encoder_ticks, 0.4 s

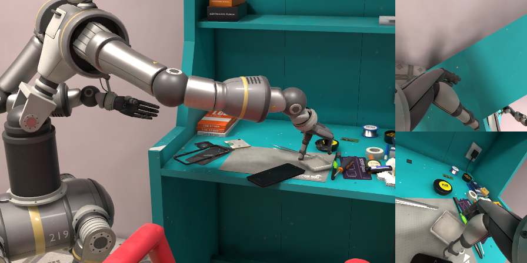R joints 81 74 -52 62 99 -46 -18, 699 -591 789, 2 11 -99, 100 -6 1, 54, tips 13 -6 104, 13 84 105, 5 36 62, -8 34 55, -18 33 50. L joints -17 4 -29 144 18 -23 73, 411 -43 828, 37 -93 4, -85 -32 43, 81, tips 13 10 103, 18 -89 104, 3 -89 105, -11 -90 102, -24 -88 86. Torso joints 112. Camera -230 -1834 1407, 39 86 -34, 90 -43 -3
2975,2888,1459,2749,3180,1522,1842,54,13,-6,104,13,84,105,5,36,62,-8,34,55,-18,33,50,1858,2091,1714,3686,2253,1789,2874,81,13,10,103,18,-89,104,3,-89,105,-11,-90,102,-24,-88,86,112

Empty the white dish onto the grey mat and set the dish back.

2986,2801,1532,2528,3347,1399,1707,50,13,-5,104,13,83,105,5,36,62,-8,34,55,-18,33,50,1858,2091,1714,3686,2253,1789,2874,81,13,10,103,18,-89,104,3,-89,105,-11,-90,102,-24,-88,86,112
